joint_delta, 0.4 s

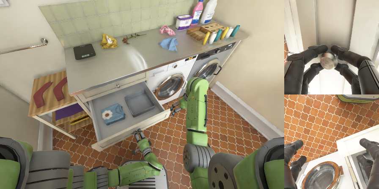R joints 10 -30 86 56 122 147 16, 445 -261 204, -1 1 -100, -9 100 1, 108, tips 18 -62 147, 18 62 147, -18 62 147, -18 -62 147. L joints -76 -11 10 69 -32 -117 -27, 365 36 41, 87 42 -27, 25 12 96, 4, tips 19 5 144, 18 -15 146, -18 -15 147, -18 7 145. Torso joints 623. Base. Head 0 53. Camera 106 -1 840, 60 0 -80, 0 -100 0

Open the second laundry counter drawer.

R439571458463511486508476t500509500i500483500m500483500r500517500 L500499500501502499499545t499532501i500487500m500485500r500525501 B500500500
